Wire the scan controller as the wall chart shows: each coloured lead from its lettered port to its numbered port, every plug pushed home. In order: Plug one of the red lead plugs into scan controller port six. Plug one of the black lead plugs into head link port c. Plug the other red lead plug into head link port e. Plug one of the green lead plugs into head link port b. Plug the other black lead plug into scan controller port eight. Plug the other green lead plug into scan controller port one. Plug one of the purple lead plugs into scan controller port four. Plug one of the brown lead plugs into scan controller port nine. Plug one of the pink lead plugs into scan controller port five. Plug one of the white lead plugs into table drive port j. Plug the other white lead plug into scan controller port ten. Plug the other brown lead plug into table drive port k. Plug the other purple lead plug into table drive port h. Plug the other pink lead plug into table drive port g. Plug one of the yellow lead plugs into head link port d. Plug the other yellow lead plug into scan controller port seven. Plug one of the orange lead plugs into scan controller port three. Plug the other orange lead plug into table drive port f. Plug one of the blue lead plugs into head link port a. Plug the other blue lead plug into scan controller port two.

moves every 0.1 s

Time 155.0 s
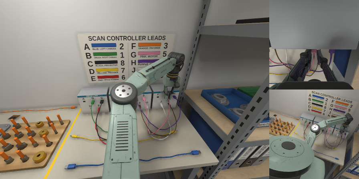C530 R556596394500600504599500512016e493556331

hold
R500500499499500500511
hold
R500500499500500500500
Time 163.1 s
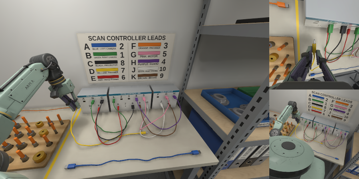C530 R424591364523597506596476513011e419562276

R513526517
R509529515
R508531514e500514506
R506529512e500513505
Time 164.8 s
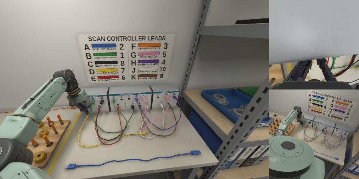C530 R429611376523597507596476513011e420572284

R499500511
R499499512
R499499511
hold
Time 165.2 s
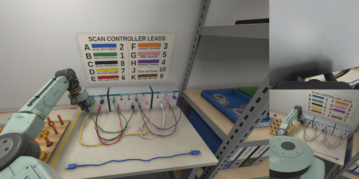C530 R429611379524597506596476513011e422572289

hold
R500500501
R501500498
R501499497
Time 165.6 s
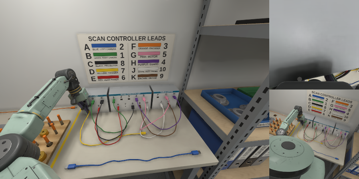C530 R429611380523597508596476513011e422573287

hold
hold
R500499498499501499510
R500499498499501499507
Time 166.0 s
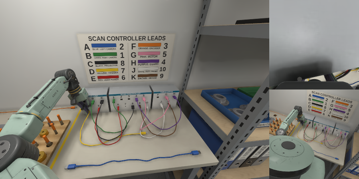C530 R429611379523597508596476513011e422573287

hold
hold
R499496498
R498489495
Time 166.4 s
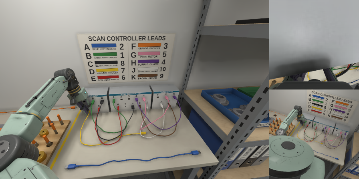C530 R429610378524597507596475512018e422573287

R497475491500503501500e501483496
R496461488500509502500e504476497
R505455485500517503497e506475500
R520458482500526504500e507471498
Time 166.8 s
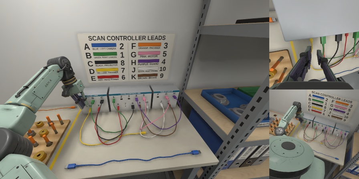C530 R430594373522598504598479495015e423564285

R537473481499531505500e506474495
R549487480499533505500e503484494
R555498480500533505500e501493497
R558501479501534505500e501497499
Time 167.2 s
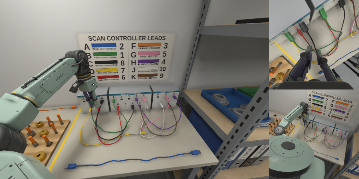C530 R450589364513599495585487450015e424556283

R557500479502534504500e502498502
R557500479503533504500e503499506
R556500480503532503500e505500509
R557501479503533503500e507500512
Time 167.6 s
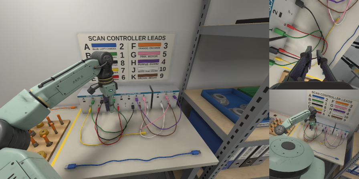C530 R474588356504600496552495415015e425555285

R557502479503534502500e508501515
R557504479504534502500e509502517
R550518481503526501500e507508517
R540537485501514500500e504515515
